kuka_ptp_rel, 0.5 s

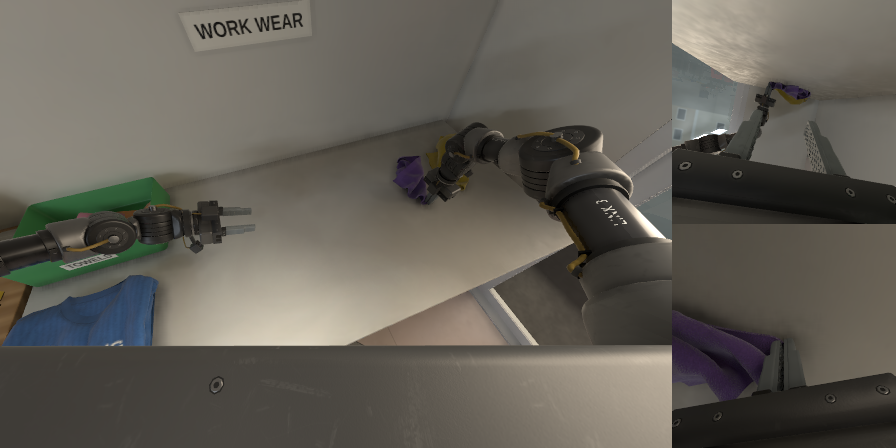R joints 82 23 -124 45 -51 19 1, 668 -353 16, 9 6 -99, -85 -52 -11, 3. L joints 60 69 -95 109 -5 20 57, 486 246 150, 34 -86 -37, 93 37 0, 50. Torso joints 763. Base. Head 0 56. Camera 121 0 666, 56 0 -83, 0 -100 0

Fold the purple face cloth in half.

R: PTP_REL {A1 4.61, A2 2.52, A3 3.21, A4 6.15, A5 -4.01, A6 -0.97, A7 2.75}
R: GRIP(4.0)
L: PTP_REL {A1 -0.09, A2 0.01, A3 -0.03, A4 0.01, A5 0.08, A6 0.00, A7 -0.07}
